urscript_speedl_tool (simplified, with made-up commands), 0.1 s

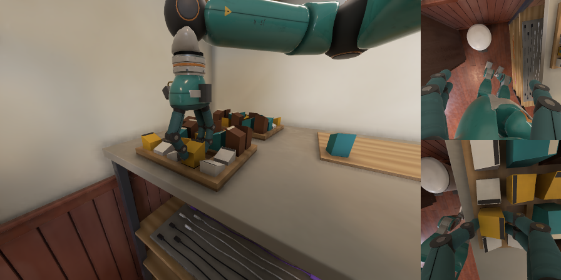R -39 124 284, 0 100 -1, 60 1 80, 33, tips 0 -25 146, 12 25 147, -12 26 146. L -236 -88 15, -1 100 1, 71 0 70, 126, tips 0 75 145, 12 -74 147, -12 -74 147. Base. Head -26 20. Camera 978, 0 34 94, 100 0 0

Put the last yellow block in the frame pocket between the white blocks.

right: speedl(in_tool([0.000, 0.000, 0.032, 0.00, 0.00, 0.00]), a=5)
right: rq_move(217)
right: set_thumb([0.000, 0.000, 0.000])
right: set_index([0.000, 0.000, 0.000])
right: set_middle([0.000, 0.000, 0.000])
left: speedl(in_tool([0.000, 0.000, 0.000, 0.00, 0.00, 0.00]), a=5)
left: rq_move(0)
left: set_thumb([0.000, 0.000, 0.000])
left: set_index([0.000, 0.000, 0.000])
left: set_middle([0.000, 0.000, 0.000])
set_base([0.000, 0.000, 0.00])
set_head([0.00, 0.00])
